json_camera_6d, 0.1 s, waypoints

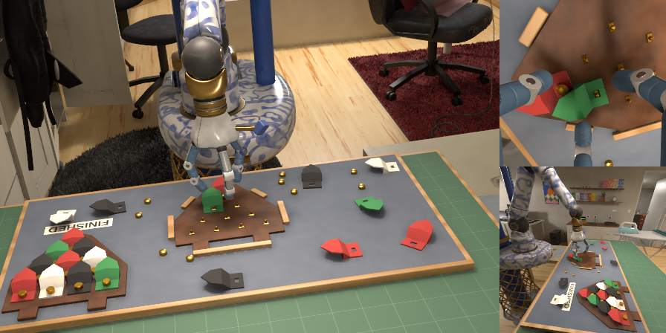R -53 34 1264, 12 90 42, -66 39 -65, 62, tips 0 -39 147, 33 19 146, -34 20 147. Base. Camera 707, -8 -87 -49
{"arm": {"position": [-0.053, 0.034, 1.264], "rotation": [0.744, 0.201, -0.638, -0.659, 0.386, -0.646], "gripper": 0.062, "thumb": [0.000, -0.039, 0.147], "index": [0.033, 0.019, 0.146], "middle": [-0.034, 0.020, 0.147]}, "base": [0.000, 0.000, 0.000]}

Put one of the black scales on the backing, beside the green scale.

{"arm": {"position": [0.006, 0.014, 1.277], "rotation": [0.984, -0.029, -0.177, -0.148, 0.428, -0.892], "gripper": 0.062, "thumb": [0.000, -0.039, 0.147], "index": [0.033, 0.019, 0.146], "middle": [-0.034, 0.020, 0.147]}, "base": [0.000, 0.000, 0.000]}
